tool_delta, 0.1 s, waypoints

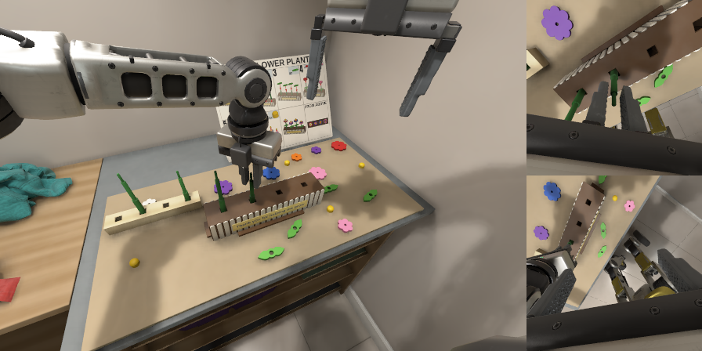R 125 118 274, 0 100 0, 91 0 -41, 110. L -26 325 323, 0 100 1, 92 1 -39, 17. Base. Head -13 44. Camera 1285, 0 69 72, 100 0 0

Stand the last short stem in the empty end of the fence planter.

R500500500500500500500 L471505443500499500500 B500500500 E495498
